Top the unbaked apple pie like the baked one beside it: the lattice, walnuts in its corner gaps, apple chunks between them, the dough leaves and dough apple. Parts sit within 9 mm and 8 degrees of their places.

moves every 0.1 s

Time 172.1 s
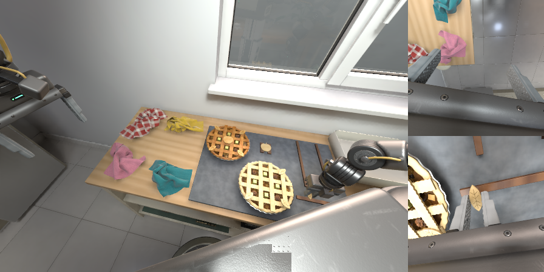C550 R614667307500600500597500478019e651555281 L416568308500600500451500413110e377487259 E484550

hold
hold
R499496501
R496491503500499500500
R487488508500495500500
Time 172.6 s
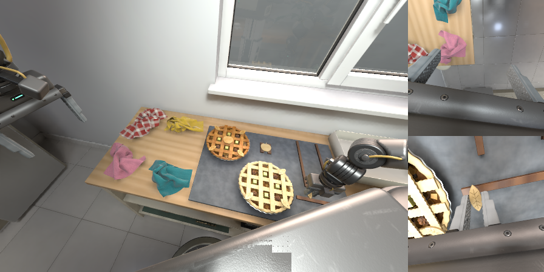C550 R613665308500600500598500478019e651555281 L416568308500600500451500413110e377487258 E484550

R477488514500490500500
R465492522500486500500
R456495528500483500500e478510549
R450498531500481500500
R450498532500480500500
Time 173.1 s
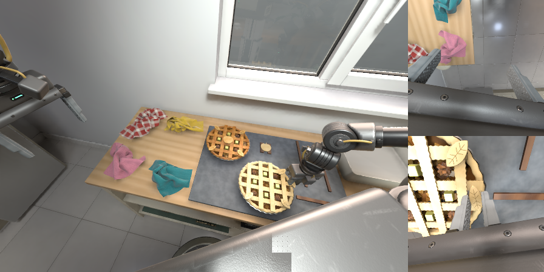C550 R595661319500600500600500504019e642559300 L416568308500600500451500413110e377487258 E484550

R449500530500480500500
R449500531500480500500
R449500532500480500500
R451501530500481500500
R456503527501483500500
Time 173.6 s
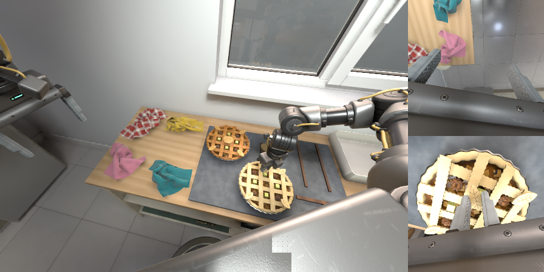C550 R568661336500600500592500539019e621563325 L416568308500600500451500413110e377487258 E484550

R465506521500486500500e464504525
R477508513500491500500e475503516
R488510507500495500500
R496510502
R499508501
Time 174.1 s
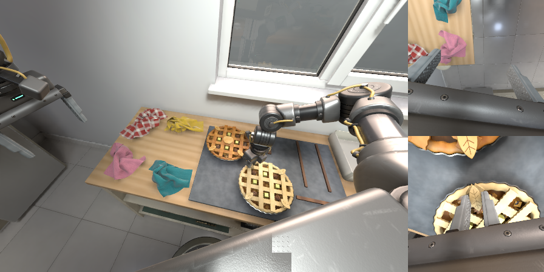C550 R557666343500600500585500553019e609566333 L416568308500600500451500413110e377487258 E484550

R501505500
R500503500501500500510
hold
hold
hold
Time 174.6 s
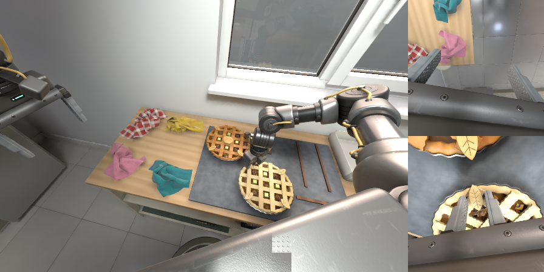C550 R557668343500600500585500553029e608567333 L416568308500600500451500413110e377487258 E484550

R501500500
hold
hold
hold
R500496500500500500537
R501491501
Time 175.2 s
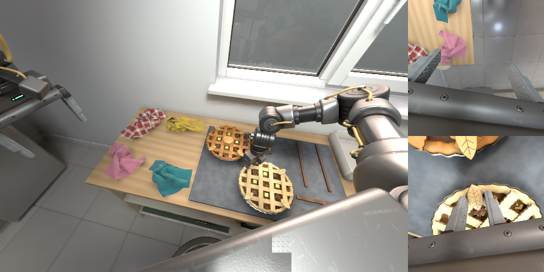C550 R558667343500600500585500553029e609567333 L416568308500600500451500413110e377488258 E484550

R506487507500505500500
R514486515500510500500
R525489526500518501500
R534494536500524500500
R538498542500528500500 L501500500
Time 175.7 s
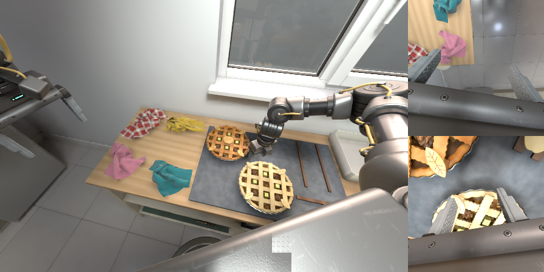C550 R567662353500600500595500531066e615563330 L416568308500600500451500413110e377488259 E484550

R540499544500529500500
R539501541500528500500
R534503537500525500500
R526506529500519500500e493501505
R518508521501514500500
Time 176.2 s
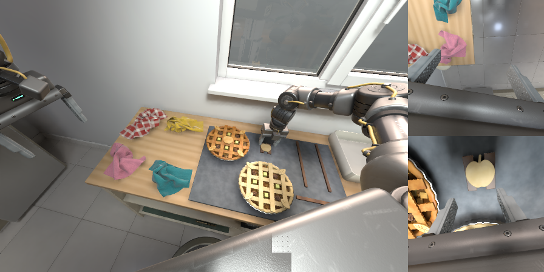C550 R586663373499600499599501485066e615563329 L416568308500600500451500413110e377488258 E484550

R511508512501508499500
R505507505
R501504502
R500501500500500500500
hold
hold
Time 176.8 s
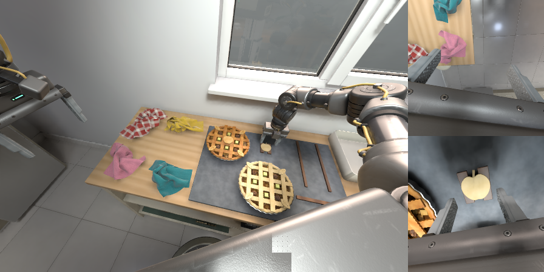C550 R589665376500600500597500478066e613564330 L416568308500600500451500413110e377487258 E484550

R500507500
R500514500
R500520500
R500521500500501500500
R500518499
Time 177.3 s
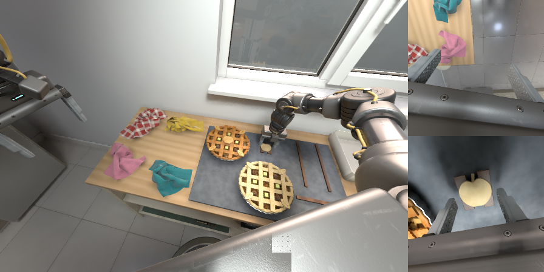C550 R589673376500600500597500477066e611569331 L416568308500600500451500413110e377487258 E484550

R500512500501500500497
R500507500
R499504500500500500500
hold
hold
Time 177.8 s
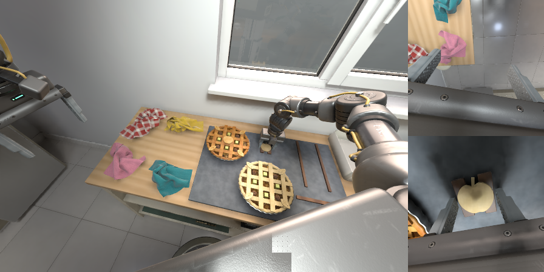C550 R589677376500600500597500477063e610571331 L416568308500600500451500413110e377487258 E484550

hold
R500500500500500500497
hold
R500500499500500500497
hold
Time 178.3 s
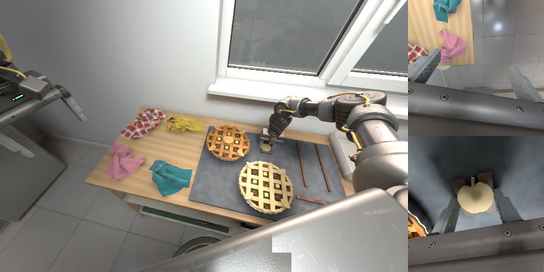C550 R589677376500600500597500477057e610571331 L416568308500600500451500413110e377487258 E484550

R500500500500500500497
hold
hold
R500500500500500500497
hold
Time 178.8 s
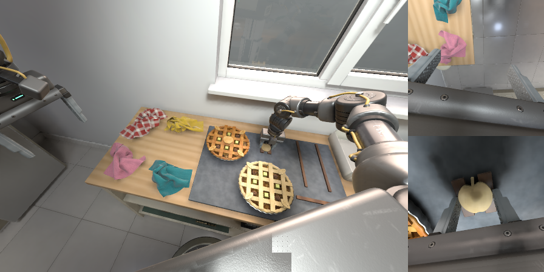C550 R589677376500600500597500477053e610571331 L416568308500600500451500413110e377487258 E484550

hold
R500500500500500500497
hold
R500498500
R500496500500500500497
R500490500
R500481500
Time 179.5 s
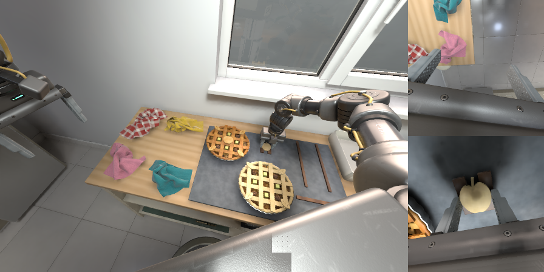C550 R588674376500600500597500477049e610570331 L416568308500600500451500413110e377487258 E484550

R500477500500500500497
R500480500
R500487499
R500494500
R501499500500500500497
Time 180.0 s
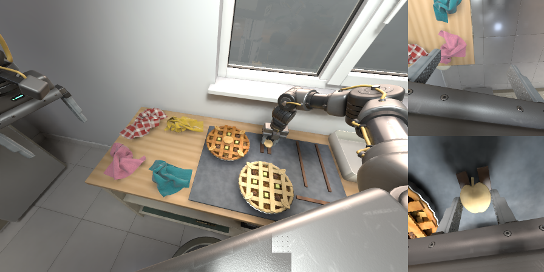C550 R589667376500600500597500477048e613565330 L416568308500600500451500413110e377487258 E484550

hold
hold
R499495498
R498490494
R495488484
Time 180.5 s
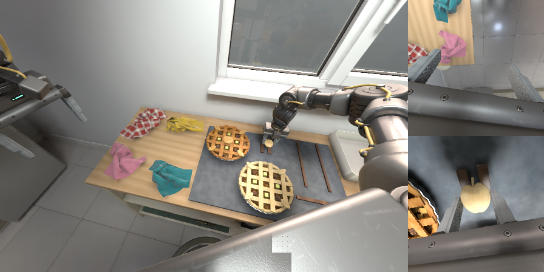C550 R588664374500600500597500477046e614564330 L416568308500600500451500413110e377487258 E484550

R491489471500500500497
R488492457
R485495447
R483498442e518498485
R482500440e514498488
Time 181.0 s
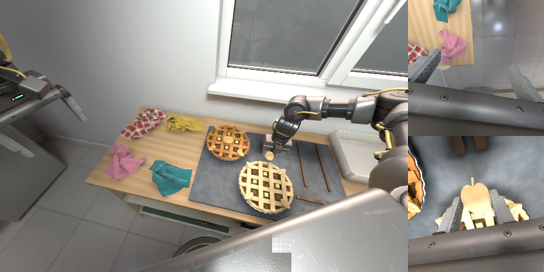C550 R580661350500600501597500477045e624562322 L416568308500600500451500413110e377487259 E484550

R481500440
R482501441
R484503447
R487506455
R491509470
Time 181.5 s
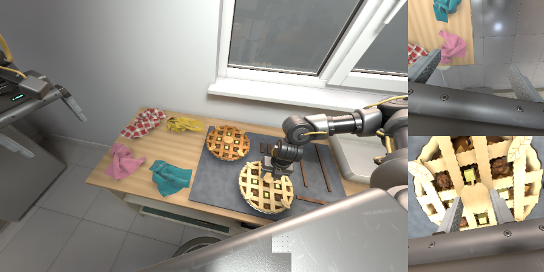C550 R572663323500600501597500477045e627566319 L416568308500600500451500413110e377487259 E484550

R495511483
R497511493
R499509498
R500506500
R500503500500500500518
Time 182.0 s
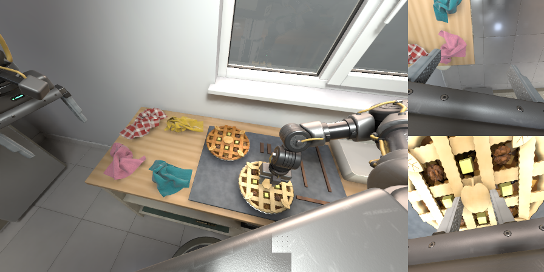C550 R571667320500600500597500477045e625569320 L416568308500600500451500413110e377487258 E484550

R500501500
hold
hold
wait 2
R500496500
R500490500500500500540
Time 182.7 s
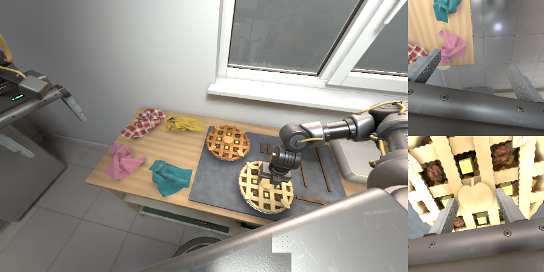C550 R571667320500600500597500477063e625569320 L416568308500600500451500413110e377487258 E484550

R500481500500500500540
R501473499500500500540
R507463497500500500535
R516457495
R531462491
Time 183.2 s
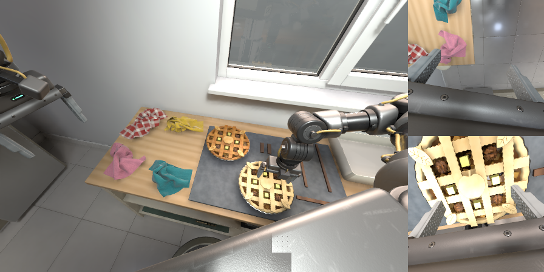C550 R575651319500600500597500477110e631560316 L416568308500600500451500413110e378487258 E484550

R544473487
R552486484
R555495484
R553499485
R548500487 L499500500
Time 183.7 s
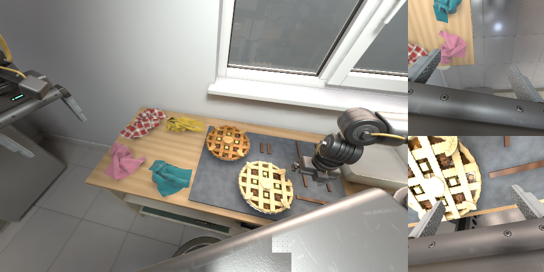C550 R600644312500600500597500477110e649553286 L416568308500600500451500413110e377487258 E484550

R539500489
R529500491e509499465 Le500500500
R519500494
R512500497
hold
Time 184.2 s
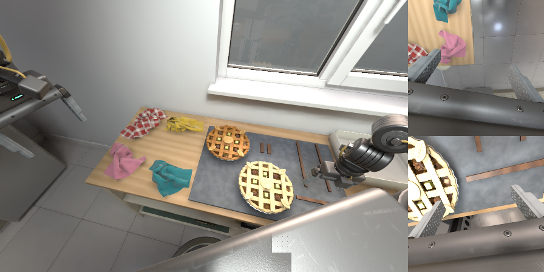C550 R614644307500600500597500477110e654552269 L416568308500600500451500413110e377487258 E484550

hold
hold
L500500500
hold
hold
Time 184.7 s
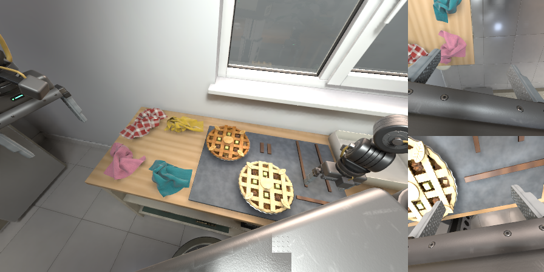C550 R615644307500600500597500477110e654552269 L416568308500600500451500413110e377487258 E484550

hold
hold
hold
hold
hold
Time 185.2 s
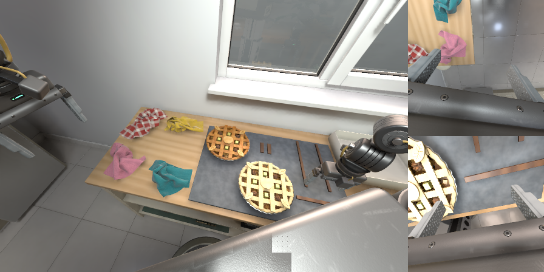C550 R615644307500600500597500477110e654552269 L416568308500600500451500413110e377487258 E484550

done
